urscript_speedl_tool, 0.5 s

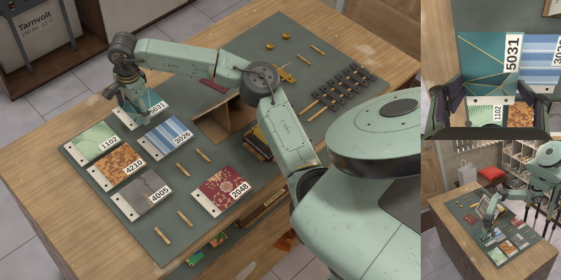R -234 1131 963, 0 100 1, 66 1 -75, 99. Base. Camera 1198, -1 80 60, 100 1 0

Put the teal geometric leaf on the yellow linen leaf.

speedl(in_tool([-0.025, 0.227, -0.046, 0.00, 0.00, 0.00]), a=5)
rq_move(65)
set_base([0.000, 0.000, 0.000])
